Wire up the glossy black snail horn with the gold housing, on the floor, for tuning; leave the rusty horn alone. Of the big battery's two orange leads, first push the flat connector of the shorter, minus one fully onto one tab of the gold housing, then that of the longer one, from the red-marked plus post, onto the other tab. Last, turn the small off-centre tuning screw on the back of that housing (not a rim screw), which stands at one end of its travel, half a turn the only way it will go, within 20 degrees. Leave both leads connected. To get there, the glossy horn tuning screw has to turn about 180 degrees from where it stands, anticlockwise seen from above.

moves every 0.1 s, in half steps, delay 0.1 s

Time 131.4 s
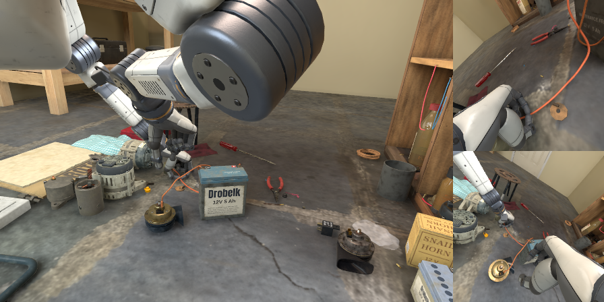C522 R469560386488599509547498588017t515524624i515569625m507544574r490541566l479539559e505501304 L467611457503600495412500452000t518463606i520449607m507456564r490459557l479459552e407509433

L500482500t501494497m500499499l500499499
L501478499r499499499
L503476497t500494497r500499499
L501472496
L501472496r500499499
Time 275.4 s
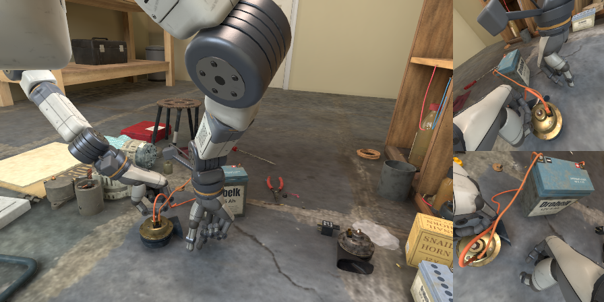C522 R487602369468587464549548572010t515529625i515564625m506544574r490540566l479539559e503502319 L463598387515598488416507447000t516458606i519450608m507455563r490457556l478459551e387514412

L497516497
L496518499
L494520497
Lt506475481
Li506524479
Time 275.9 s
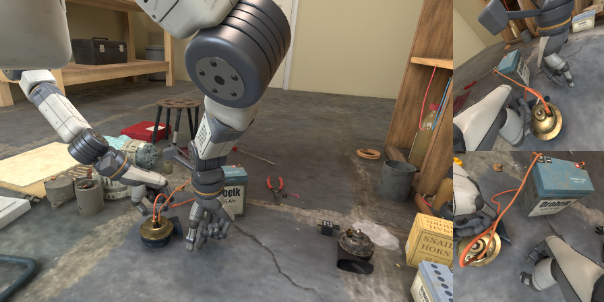C522 R487602369468587464549548572010t515529625i515564625m506544574r490540566l479539559e503502319 L463598387517598488416508447000t516458605i520450607m507455563r490457556l478459551e387514412

hold
hold
L496520499
L497520500
hold
L499520501
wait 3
L499520501
hold
L500520503
L500520503
hold
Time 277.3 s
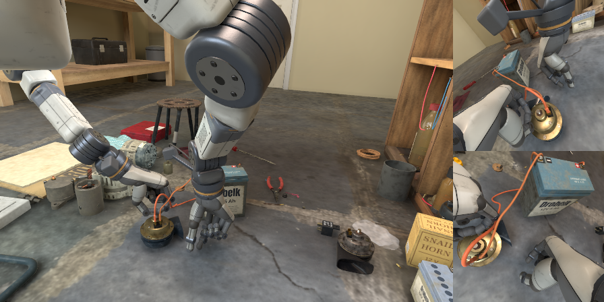C522 R487602369468587464549548572010t515529625i515564625m506544574r490540566l479539559e503502319 L464598387517598488416508447000t516458605i520450607m507455563r490457556l478459551e388514412

hold
R496486504514500503500t500506500i500496500
R494470508530502508500
R494464511535504508500i500496500
R490466513535502508500t500505500i500495500
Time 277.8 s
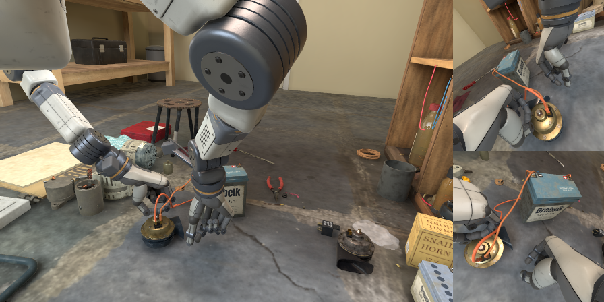C522 R486598371465591477549539578004t515534625i515561625m506544574r490540566l479539559e505501314 L464598387517598488416508447000t516458605i520450607m507455563r490457556l478459551e388514412

R487476524534502509500t500505500
R485484534534502509500t500505500i500495500
R482490539532502508500t500505500i500495500
R481494541531502506500t500505500i500495500
R480500534524502505500t500502499
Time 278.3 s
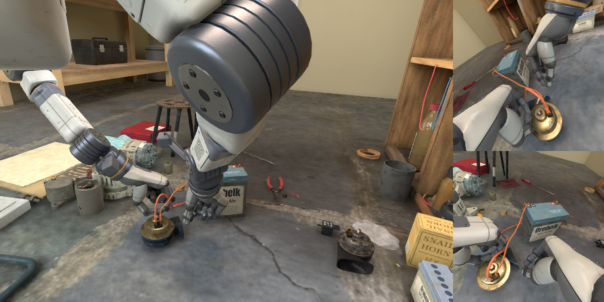C522 R482593381458590507548516586000t515540625i516555626m506544574r490540566l479539559e502503303 L464598387517598488416508447000t516458605i520450607m507455563r490457556l478459551e388514412

R478506524514500503500t501508497i501493497m500500499r500500499l500500499
R480512517507500502500t502515494i503485494m500500497r500500497l500500497
R483514511
R489510505t501506499i501495499m500500497r500500497l501500497
Rt501504499i500496499m500500497r500500497l501500498
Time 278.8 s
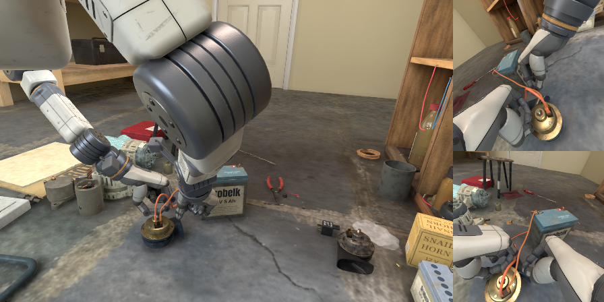C522 R476595387456588516548508587000t515543624i518552626m506544571r491540564l479539557e496509304 L464598387517598488416508447000t516458605i520450607m507455563r490457556l478459551e388514412

Rt500504499m500500497r500500497l500500498
Ri500496498m500500497r499501498l500501499
Rt500504498
R494504500
R492510500m500500501r500501500
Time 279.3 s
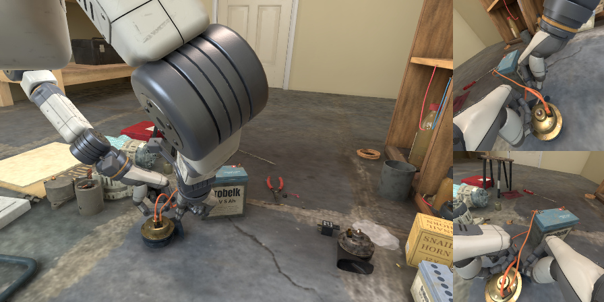C522 R476595387456588516548508587000t514542624i516553626m506544567r490540561l479540555e495510304 L464598387517598488416508447000t516458605i520450607m507455563r490457556l478459551e388514412

R492512500i501496499m500500501
R493510501
R494510500
R497510500
R500508500t501503499
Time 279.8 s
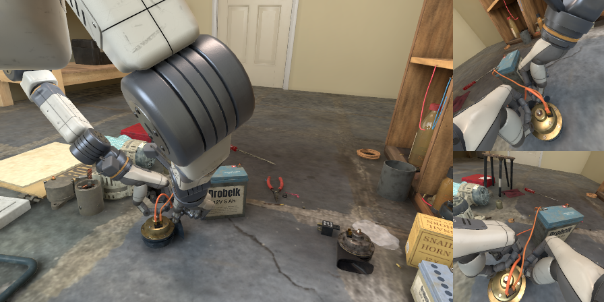C522 R474598387456588516548508587000t514542624i517554626m506544568r490541561l479540555e493511305 L464598387517598488416508447000t516458605i520450607m507455563r490457556l478459551e388514412

R500508500
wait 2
R499506499i500498499
R497510497
R497512497
R496516496t501510496i502492497
Rt502517492i503485493m500500499r500501499l500500499
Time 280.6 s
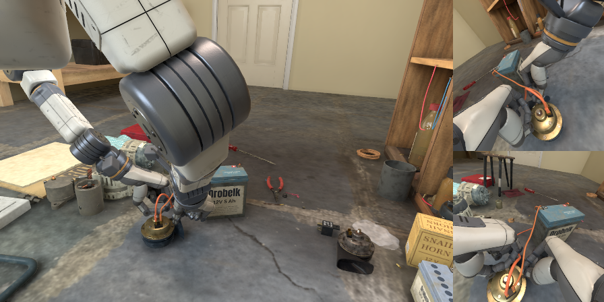C522 R474599387456588517548508587000t515541624i517552625m506544568r490541561l479540555e492512306 L464598388517598488416508447000t516458605i520450607m507455563r490457556l478459551e388514412

Rt502519491i503484492m500500497r500501497l500501498
Rt500509496i499492497
Rt500505498i497495498m500500497r500501497l500501498
Rt504513495i503488495m500501497
R499514490t504517493i502484493r500501498l500500499
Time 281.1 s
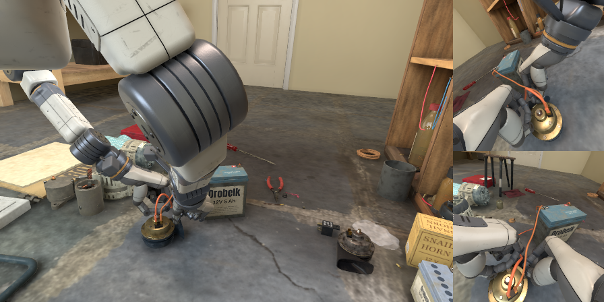C522 R474599388456588517548508587000t513543622i518551625m506544565r490542558l478541553e492512306 L464598388517598488416508447000t516458605i520450607m507455563r490457556l478459551e388514412

R496514490l500500499
Rt503517493i501483492
R500518489
Rt506518494
hold
hold
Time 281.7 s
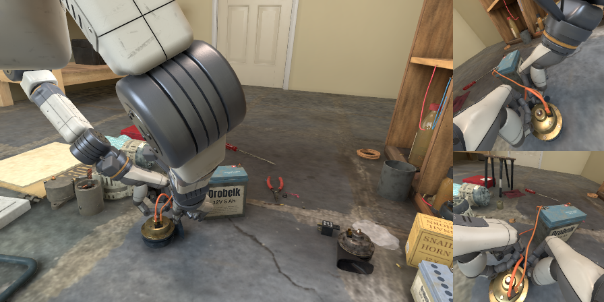C522 R473599388455588517548507587000t511544622i517551625m506545563r490543556l478542551e491512306 L464598388517598488416508447000t516458605i520450607m507455563r490457556l478459551e388514412

Ri504482492 L497520503
R499518490t506518493
L499520504
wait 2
L501520504
hold
L501520504
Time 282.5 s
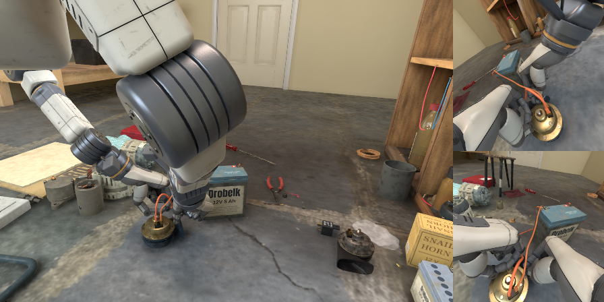C522 R473599388456588517548507587000t511545623i517551625m506545563r490543556l478542551e491512306 L464598388516598487416507447000t516458605i520450607m507455563r490457556l478459551e388514412

L501520504
L501520504
hold
hold
hold
L499512501
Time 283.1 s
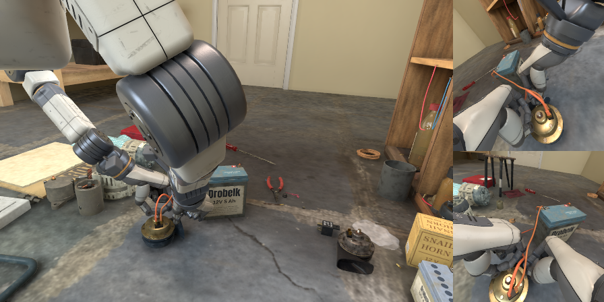C522 R473599388456588517548507587000t511545623i517551625m506545563r490543556l478542551e491512306 L465598388516598487416507447000t516458605i520450607m507455563r490457556l478459551e389515412

L499504501
L497494500
L494484500
L482474501t506475480i506524478
L466470502
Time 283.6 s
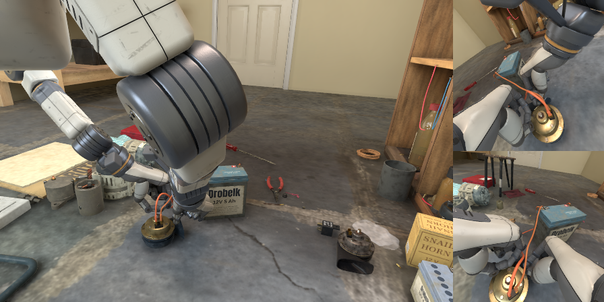C522 R473599388456588517548507587000t511545623i517551625m506545563r490543556l478542551e491512306 L464595388515598488416507447000t516458606i519450608m507455563r490457556l478459551e388514413

L456468501500504506500
L453472501500508511500e478470535
L458480499500516517500
L463488497500520523500
L465490495500522525500t503490493i502510492m500500499r500499498l500499499
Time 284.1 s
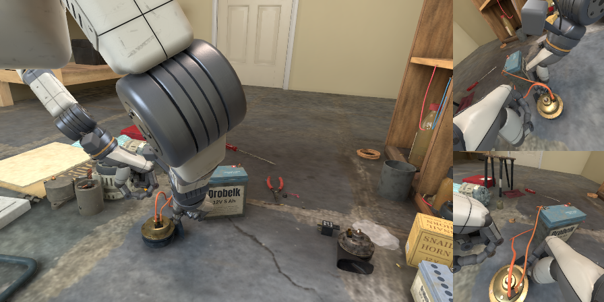C522 R473599388456588517548507587000t511545623i517551625m506545563r490543556l478542551e491512306 L452588388504599487411498454000t516457606i519450608m507455563r490457556l478459551e381507420

L465490495501524527500t502492494i502507494m500499497l500499498
L465490495501524527500t502494495i502506495r500499498
L465492495501524527500t503491493i503508493r499499498l500499498
L465492495500522525500t502495496i501505496m500499498r499499498
L465490495500522525500t501501499i498499500
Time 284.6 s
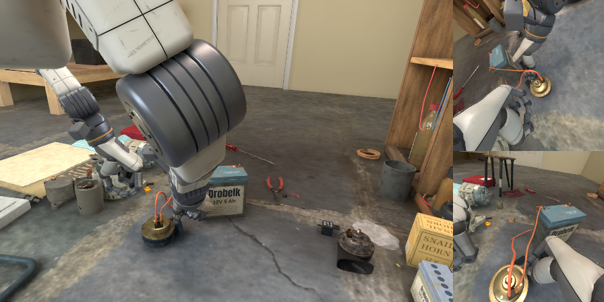C522 R473599388456588517548507587000t511545623i517551625m506545563r490543556l478542551e491512306 L441585387477597490406475475000t516458605i521449607m507454560r490456554l477457549e384503429

L463490494501524527500m500501502r500500501l501501502
L468492495500522525500t501501500i500499500m500502505r500501504l501502504
L480496497498512516500m500502506r500502505l502502504
L493498498500504506500m500501505r500502504l501502504
Lt502490494i501509494m500501504r500501503l501501503
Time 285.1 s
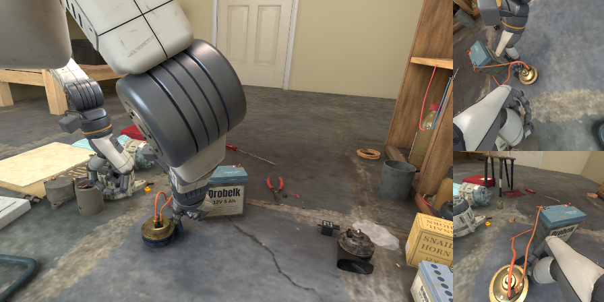C522 R473599388456588517548507587000t511545623i517551625m506545563r490543556l478542551e491512306 L433583386458591495410458491000t517460605i521447607m507456564r490458558l478459552e387502433

Lt503481486i503517486m500500502r500500501l500500501
Lt504479484i505519484m500499498r500499498l500499498
Lt504484488i505515488m500500497
L501502499t503488492i504511492m500500497
L503504500t502493495i502507495m500500497r500499498l500499498
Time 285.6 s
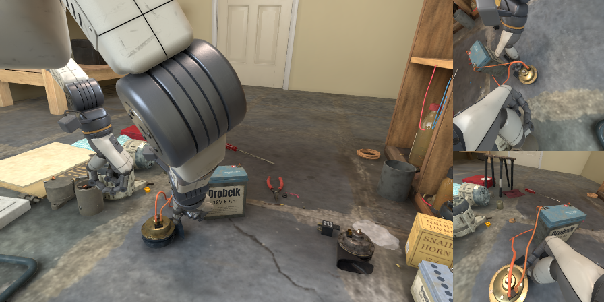C522 R473599388456588517548507587000t511545623i517551625m506545563r490543556l478542551e491512306 L433582386458590496410457491000t517458604i519449606m507456564r490458557l478459552e388502433

Lt501498498i502502498r500499498l500499498
L500500500t500503500i501498501m500499497r500499498
Lm500499500l501500500
Li500498501m500500503r500501502l501501502
Lt501500501i501504501
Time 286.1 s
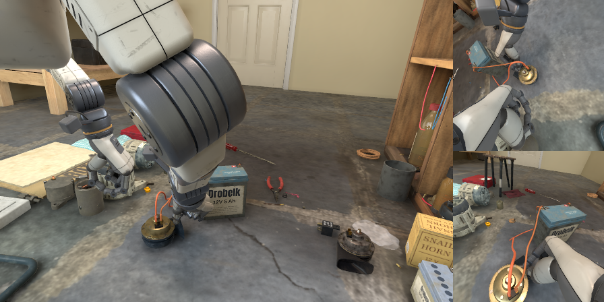C522 R473599388456588517548507587000t511545623i517551625m506545563r490543556l478542551e491512306 L433583386458590496410457491000t517461604i520447607m507455561r490457555l478458550e388502433

Lt501499501i501490507
Lt501498501i501482508
Lt500497500i499482507
Li500481505
Lt500498500i501480503
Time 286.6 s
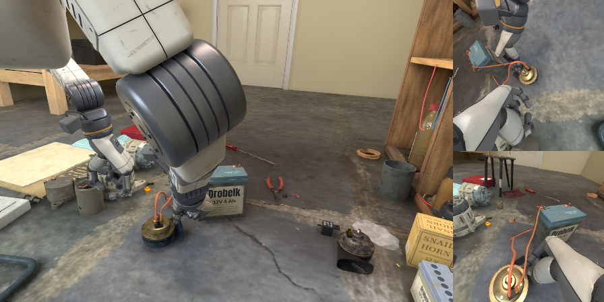C522 R473599388456588517548507587000t511545623i517551625m506545563r490543556l478542551e491512306 L433583386458590496410457491001t518459605i521430616m507455565r490458558l478459552e388502433

Li502480502
Li502480500
Lt500499500i501480498
Li501480496
Lt500499500i501481494
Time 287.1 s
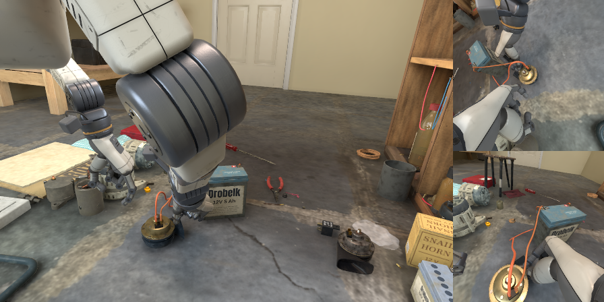C522 R473599388456588517548507587000t511545623i517551625m506545563r490543556l478542551e491512306 L433583386458590496410457491016t518457605i523398618m507455565r490458558l478459552e388502433

Li501481493
Li501482491
Li501486492
Li501489494
Li501493496
